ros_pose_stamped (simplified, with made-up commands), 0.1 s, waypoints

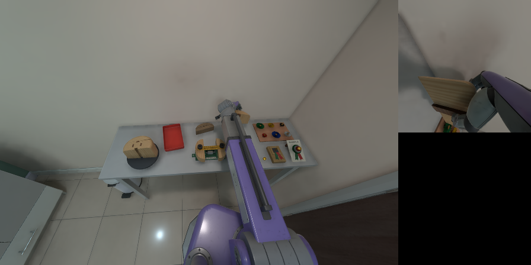R 733 168 147, 21 -61 -77, 94 33 0, 48, tips 16 14 122, 21 77 123, 4 77 123, -13 73 119, -27 71 107. Base. Camera 27 197 789, 58 20 -79, 33 -94 0
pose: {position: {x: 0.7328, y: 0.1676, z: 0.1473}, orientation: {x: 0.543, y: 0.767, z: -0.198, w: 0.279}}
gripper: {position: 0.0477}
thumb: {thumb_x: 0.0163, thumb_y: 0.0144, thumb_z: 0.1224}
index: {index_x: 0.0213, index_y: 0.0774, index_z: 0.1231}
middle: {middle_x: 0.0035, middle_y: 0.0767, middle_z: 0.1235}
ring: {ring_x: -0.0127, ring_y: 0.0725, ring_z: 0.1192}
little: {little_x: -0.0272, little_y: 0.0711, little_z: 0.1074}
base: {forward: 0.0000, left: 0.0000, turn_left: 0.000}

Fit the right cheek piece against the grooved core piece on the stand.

pose: {position: {x: 0.7182, y: 0.1842, z: 0.1974}, orientation: {x: 0.470, y: 0.814, z: -0.172, w: 0.296}}
gripper: {position: 0.0336}
thumb: {thumb_x: 0.0173, thumb_y: 0.0432, thumb_z: 0.1141}
index: {index_x: 0.0202, index_y: 0.0583, index_z: 0.1201}
middle: {middle_x: 0.0040, middle_y: 0.0657, middle_z: 0.1204}
ring: {ring_x: -0.0125, ring_y: 0.0698, ring_z: 0.1187}
little: {little_x: -0.0273, little_y: 0.0713, little_z: 0.1073}
base: {forward: -0.0002, left: -0.0002, turn_left: 0.000}
